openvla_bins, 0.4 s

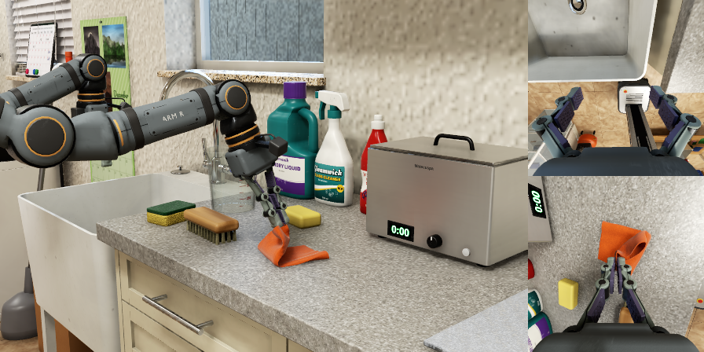R 25 74 1128, 39 90 18, -73 42 -53, 3. L -408 -31 1507, 1 98 21, 64 15 -75, 106. Camera 1287, -1 -98 -21

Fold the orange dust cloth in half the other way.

135 130 133 141 142 123 14 128 128 128 128 128 128 255
